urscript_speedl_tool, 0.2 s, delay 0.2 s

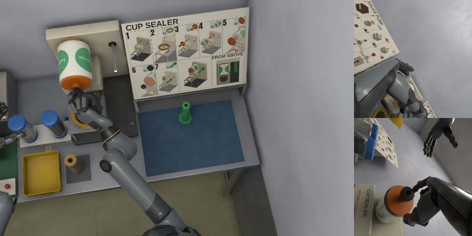R -284 1164 538, -16 0 99, -77 -63 -13, 38, tips 17 12 124, 27 88 124, 6 44 75, -13 40 66. L -451 1024 390, 73 -16 66, 66 -9 -75, 96, tips 17 13 122, 29 -106 123, 6 -107 125, -18 -107 121. Base. Camera 2228, 1 93 36, 100 -1 0

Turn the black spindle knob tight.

speedl(in_tool([0.155, -0.001, 0.001, 0.00, 0.00, 0.00]), a=5) # right
rq_move(164) # right
set_thumb([0.000, 0.000, 0.000]) # right
set_index([0.000, 0.000, 0.000]) # right
set_middle([0.000, 0.000, 0.000]) # right
set_ring([0.000, 0.000, 0.000]) # right
speedl(in_tool([0.000, 0.000, 0.000, 0.00, 0.00, 0.00]), a=5) # left
rq_move(0) # left
set_thumb([0.000, 0.000, 0.000]) # left
set_index([0.000, 0.000, 0.000]) # left
set_middle([0.000, 0.000, 0.000]) # left
set_ring([0.000, 0.000, 0.000]) # left
set_base([0.000, 0.000, -0.01])
